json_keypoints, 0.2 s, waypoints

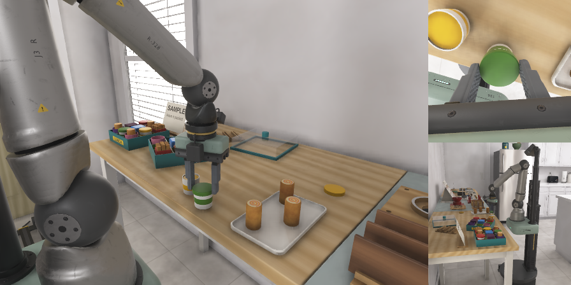R 302 11 54, 0 0 -100, 43 -90 0, 50. Base. Camera -39 -409 339, 63 71 -31, 74 -67 -1
{"arm": {"points": [301.6, 11.2, 174.3, 286.8, 42.8, 54.3, 317.0, -20.1, 54.3]}, "base": [0.0, 0.0, 0.000]}

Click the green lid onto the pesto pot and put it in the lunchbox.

{"arm": {"points": [307.0, 23.6, 209.0, 292.7, 49.8, 89.0, 322.1, -2.2, 89.1]}, "base": [0.1, 0.1, 0.000]}
